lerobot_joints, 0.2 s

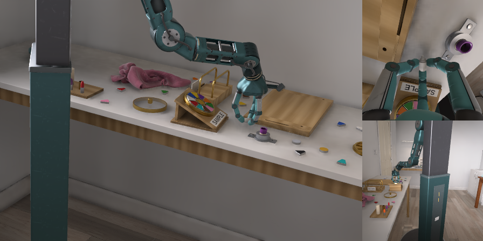R joints -3 16 68 32 -58 125, 513 75 33, 0 0 -100, -68 -74 0, 18, tips 0 -17 152, 15 9 152, -14 8 152. Torso joints 809. Base. Camera -106 -1676 761, 20 90 -38, 98 -18 9
{"j1.pos": -3.4, "j2.pos": 16.3, "j3.pos": 67.8, "j4.pos": 32.1, "j5.pos": -57.5, "j6.pos": 125.0, "grip.pos": 12, "thumb_x.pos": 0.0, "thumb_y.pos": -16.6, "thumb_z.pos": 152.3, "index_x.pos": 15.5, "index_y.pos": 8.9, "index_z.pos": 152.0, "middle_x.pos": -14.5, "middle_y.pos": 8.3, "middle_z.pos": 151.5, "t1.pos": 809.0, "forward.pos": 0.0, "left.pos": 0.0, "turn_left.pos": 0.0}

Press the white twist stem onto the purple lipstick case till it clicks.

{"j1.pos": -3.4, "j2.pos": 15.8, "j3.pos": 71.7, "j4.pos": 31.0, "j5.pos": -60.5, "j6.pos": 127.1, "grip.pos": 2, "thumb_x.pos": 0.0, "thumb_y.pos": -8.8, "thumb_z.pos": 148.9, "index_x.pos": 7.4, "index_y.pos": 3.9, "index_z.pos": 147.9, "middle_x.pos": -8.2, "middle_y.pos": 5.2, "middle_z.pos": 148.4, "t1.pos": 809.0, "forward.pos": 0.1, "left.pos": 0.0, "turn_left.pos": 0.0}
